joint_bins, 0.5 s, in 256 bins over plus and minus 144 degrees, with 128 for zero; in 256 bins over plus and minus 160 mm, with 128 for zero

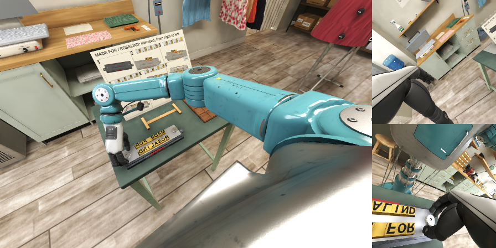R joints 78 12 -87 65 112 -82 -93, 439 -14 41, 0 1 -100, -79 62 0, 35, tips 16 22 124, 24 72 125, 6 71 125. L joints 104 56 -51 94 75 -105 30, 504 352 420, 0 0 -100, -100 0 0, 96, tips 15 12 123, 21 -106 124, 4 -106 125. Torso joints 332. Base. Head -38 52. Camera 119 -46 520, 49 -38 -79, -61 -79 0

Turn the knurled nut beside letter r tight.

132 109 119 108 119 105 77 75 128 128 128 128 124 128 128 124 128 128 128 128 128 128 128 128 255 128 128 128 128 128 128 128 128 128 127 128 128 128 128 128
